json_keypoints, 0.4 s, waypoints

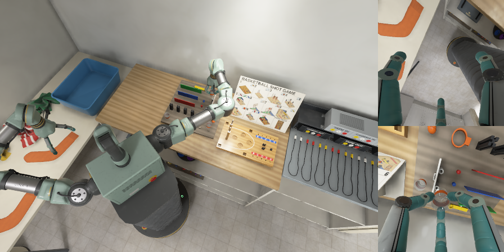R 224 -726 163, 0 0 -100, 96 29 0, 31, tips 0 -24 146, 20 12 146, -20 11 146. L 399 212 329, 0 0 -100, 0 -100 0, 142, tips 0 82 147, 71 -41 147, -71 -41 147. Base. Camera -383 -47 1277, 38 -30 -87, -62 -79 0
{"right": {"points": [224.3, -726.3, 283.2, 199.6, -733.6, 163.3, 248.2, -718.9, 163.1], "thumb": [0.0, -23.6, 145.9], "index": [20.1, 11.6, 145.8], "middle": [-20.3, 11.5, 145.7]}, "left": {"points": [398.9, 211.9, 449.2, 398.7, 130.9, 329.2, 398.6, 293.0, 329.2], "thumb": [0.0, 82.0, 146.6], "index": [71.1, -41.1, 146.5], "middle": [-71.1, -41.0, 146.5]}, "base": [0.0, 0.0, 0.000]}

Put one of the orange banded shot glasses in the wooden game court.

{"right": {"points": [224.0, -726.0, 283.4, 206.7, -731.1, 163.5, 241.2, -721.0, 163.4], "thumb": [0.0, -11.8, 140.8], "index": [5.1, 2.7, 138.9], "middle": [-5.3, 3.4, 138.8]}, "left": {"points": [398.8, 212.7, 449.1, 398.8, 131.6, 329.2, 398.7, 293.7, 329.0]}, "base": [0.8, 0.1, -0.226]}
